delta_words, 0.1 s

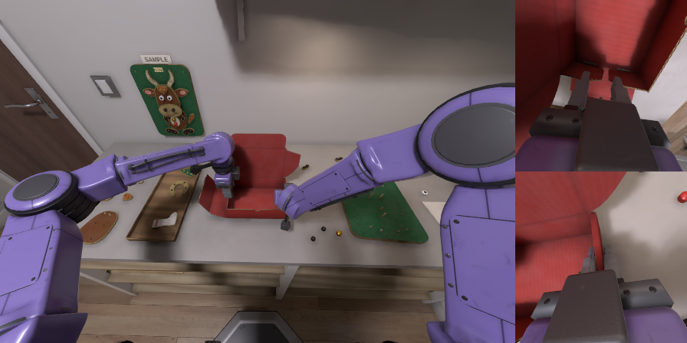R 106 533 411, 4 73 68, 100 -4 -2, 14. L -104 493 402, 1 100 9, -3 9 -100, 39. Base. Head 0 45. Camera 564, 0 70 71, 100 0 0

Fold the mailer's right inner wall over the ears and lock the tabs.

R down 13 away 4 tipaway 1 tipright 1 close 4 L down 6 away 1 tipaway 0 open 1 B500500500
